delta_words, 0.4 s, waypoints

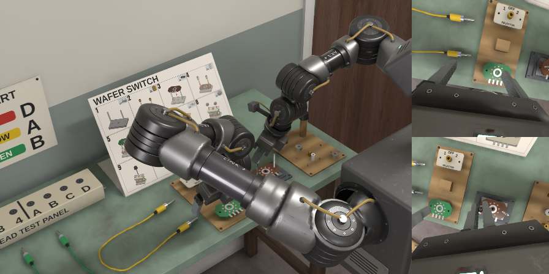R 88 1019 1257, -38 91 20, 46 0 89, 11. L -40 1043 1105, -25 91 34, 81 0 58, 100. Base. Camera 1120, -3 60 80, 100 6 0

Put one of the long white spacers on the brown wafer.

R down 32 cw 1 close 4 L right 0 B500500501
